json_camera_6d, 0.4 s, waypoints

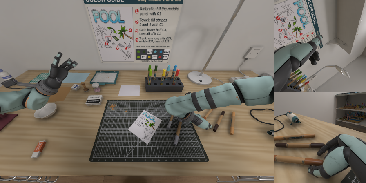R 330 147 453, 67 20 72, 49 60 -63, 19, tips 13 18 104, 13 62 105, 5 37 63. L -239 -85 320, 86 -17 -48, -18 78 -60, 0, tips 55 -80 67, 19 -57 83, 5 -59 87. Base. Head 0 23. Camera 431, 0 -72 -69
{"right": {"position": [0.330, 0.147, 0.453], "rotation": [0.556, -0.774, -0.303, 0.493, 0.600, -0.630], "gripper": 0.019, "thumb": [0.013, 0.018, 0.104], "index": [0.013, 0.062, 0.105], "middle": [0.005, 0.037, 0.063]}, "left": {"position": [-0.239, -0.085, 0.320], "rotation": [-0.478, -0.601, -0.640, -0.183, 0.781, -0.597], "gripper": 0.000, "thumb": [0.055, -0.080, 0.067], "index": [0.019, -0.057, 0.083], "middle": [0.005, -0.059, 0.087]}, "base": [0.000, 0.000, 0.000], "head": [0.001, 0.400]}

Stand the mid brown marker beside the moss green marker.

{"right": {"position": [0.330, 0.150, 0.455], "rotation": [0.563, -0.768, -0.304, 0.487, 0.606, -0.629], "gripper": 0.019, "thumb": [0.013, 0.017, 0.104], "index": [0.013, 0.062, 0.105], "middle": [0.005, 0.037, 0.063]}, "left": {"position": [-0.240, -0.085, 0.320], "rotation": [-0.477, -0.602, -0.640, -0.183, 0.781, -0.597], "gripper": 0.000, "thumb": [0.054, -0.080, 0.067], "index": [0.019, -0.058, 0.083], "middle": [0.005, -0.060, 0.087]}, "base": [0.000, 0.000, 0.000], "head": [0.002, 0.400]}
